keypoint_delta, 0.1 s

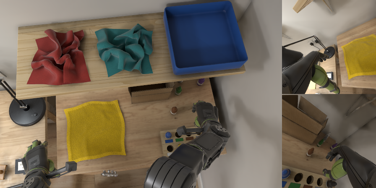R 227 933 223, -1 100 4, 7 -3 100, 34, tips 15 22 124, 24 71 125, 6 71 125, -10 40 66, -21 39 59. L -298 867 58, 0 100 0, 50 0 -86, 96, tips 15 12 123, 21 -106 124, 4 -106 125, -13 -107 122, -28 -104 102. Base. Camera 1044, 1 95 32, 100 -1 0

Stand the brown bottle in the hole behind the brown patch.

R475499518494500493507501500t500499500i500500500m500500500r500500500l500500499 L500499500500501500500501500
